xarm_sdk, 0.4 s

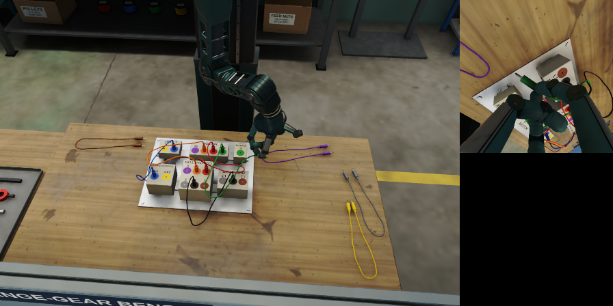R 279 160 970, 29 -17 -94, 56 -77 31, 14, tips 0 30 107, 7 4 149, -7 4 149. Base. Camera 1019 159 1866, -63 -8 -77, -13 99 0
arm.set_servo_cartesian([279.1, 159.8, 970.0, 161.8, -7.3, 38.2])
arm.set_gripper_position(79)
arm.move_thumb(0.0, 29.6, 106.8)
arm.move_index(6.6, 3.8, 148.9)
arm.move_middle(-7.3, 4.2, 148.8)
base.move(0.0, 0.0, 0.0)

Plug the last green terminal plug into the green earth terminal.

arm.set_servo_cartesian([251.9, 143.0, 981.1, 136.3, -8.1, 51.9])
arm.set_gripper_position(2)
arm.move_thumb(0.0, 29.5, 106.8)
arm.move_index(-1.0, 0.2, 143.9)
arm.move_middle(0.0, -0.3, 144.0)
base.move(-0.1, 0.0, 0.0)
